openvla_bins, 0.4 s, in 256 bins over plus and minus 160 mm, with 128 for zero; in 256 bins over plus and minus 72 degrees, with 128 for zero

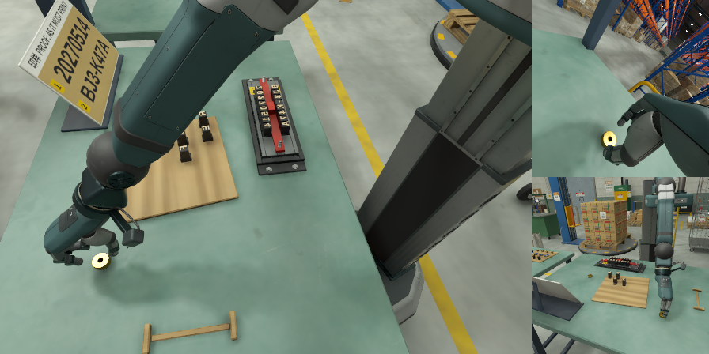R -302 138 520, -4 60 80, -95 24 -22, 26, tips 15 18 124, 15 75 125, 6 43 74. Base. Camera 555, 4 -60 -80

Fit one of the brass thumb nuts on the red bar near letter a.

126 136 142 128 128 128 68 128 128 128 128 128 128 128 128 128 128 128 128
